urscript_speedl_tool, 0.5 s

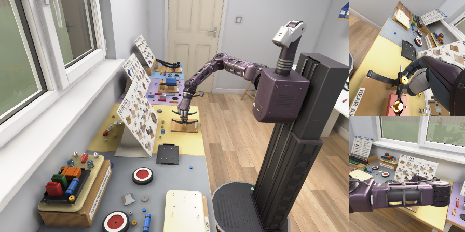R 85 642 1083, 0 100 0, -42 0 -91, 24, tips 13 20 104, 20 57 105, 5 57 105, -8 34 50, -18 34 45. Base. Camera 734, 2 50 86, 100 -3 0

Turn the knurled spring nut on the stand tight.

speedl(in_tool([-0.001, -0.001, 0.000, 0.01, 0.00, -1.51]), a=5)
rq_move(213)
set_thumb([0.000, 0.014, 0.001])
set_index([0.000, -0.013, 0.001])
set_middle([0.002, -0.011, 0.000])
set_ring([0.000, 0.000, 0.010])
set_little([0.000, -0.001, 0.007])
set_base([0.000, 0.000, 0.000])
